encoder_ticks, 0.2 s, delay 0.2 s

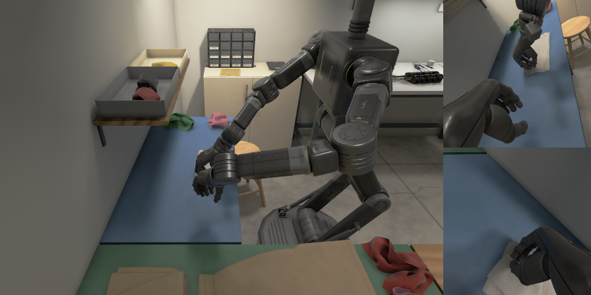R joints 58 -15 -84 45 22 -62 71, 535 157 820, 1 -1 -100, 100 7 1, 0, tips 16 42 122, 21 56 124, 5 57 124, -13 54 122, -28 56 109. L joints 70 62 -86 73 122 -52 -67, 504 364 912, 2 -4 -100, -50 86 -5, 25, tips 15 -27 124, 21 -66 126, 4 -67 125, -13 -67 122, -27 -69 109. Torso joints 369. Base. Camera 480 1033 1538, -1 -84 -55, -100 1 0
2711,1876,1091,2562,2298,1345,2853,0,16,42,122,21,56,124,5,57,124,-13,54,122,-28,56,109,2840,2756,1070,2880,3442,1462,1288,25,15,-27,124,21,-66,126,4,-67,125,-13,-67,122,-27,-69,109,369,0,0,2048

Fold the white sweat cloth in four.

2706,1869,1089,2545,2293,1357,2853,0,16,45,122,21,53,124,5,56,123,-13,54,122,-27,56,109,2840,2756,1070,2879,3442,1461,1288,25,15,-28,124,21,-66,126,4,-66,125,-13,-67,122,-27,-68,109,369,0,0,2048
